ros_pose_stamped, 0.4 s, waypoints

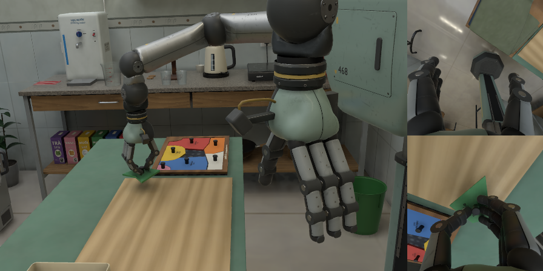R 551 -453 73, 0 0 -100, 98 19 0, 12, tips 0 -15 144, 23 13 146, 0 16 147, -23 13 146. L 422 296 315, 0 0 -100, 14 -99 0, 126, tips 0 76 145, 23 -74 147, 0 -74 147, -23 -74 147. Base. Camera 650 734 570, -23 -92 -33, -97 26 -4
right_pose: {position: {x: 0.5509, y: -0.4526, z: 0.0730}, orientation: {x: 0.637, y: 0.771, z: -0.002, w: 0.001}}
right_gripper: {position: 0.0125}
right_thumb: {thumb_x: 0.0000, thumb_y: -0.0146, thumb_z: 0.1439}
right_index: {index_x: 0.0230, index_y: 0.0126, index_z: 0.1455}
right_middle: {middle_x: 0.0000, middle_y: 0.0155, middle_z: 0.1465}
right_ring: {ring_x: -0.0230, ring_y: 0.0127, ring_z: 0.1456}
left_pose: {position: {x: 0.4219, y: 0.2963, z: 0.3152}, orientation: {x: -0.998, y: -0.070, z: 0.000, w: 0.002}}
left_gripper: {position: 0.1261}
left_thumb: {thumb_x: 0.0000, thumb_y: 0.0757, thumb_z: 0.1449}
left_index: {index_x: 0.0230, index_y: -0.0740, index_z: 0.1466}
left_middle: {middle_x: 0.0000, middle_y: -0.0740, middle_z: 0.1466}
left_ring: {ring_x: -0.0230, ring_y: -0.0740, ring_z: 0.1466}
base: {forward: 0.0000, left: 0.0000, turn_left: 0.000}

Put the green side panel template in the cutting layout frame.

right_pose: {position: {x: 0.4582, y: -0.5387, z: 0.0917}, orientation: {x: 0.779, y: 0.626, z: 0.004, w: -0.004}}
right_gripper: {position: 0.0000}
right_thumb: {thumb_x: 0.0000, thumb_y: -0.0118, thumb_z: 0.1426}
right_index: {index_x: 0.0230, index_y: 0.0131, index_z: 0.1452}
right_middle: {middle_x: 0.0000, middle_y: 0.0108, middle_z: 0.1449}
right_ring: {ring_x: -0.0230, ring_y: 0.0132, ring_z: 0.1453}
left_pose: {position: {x: 0.4214, y: 0.2961, z: 0.3155}, orientation: {x: -0.998, y: -0.070, z: -0.001, w: 0.002}}
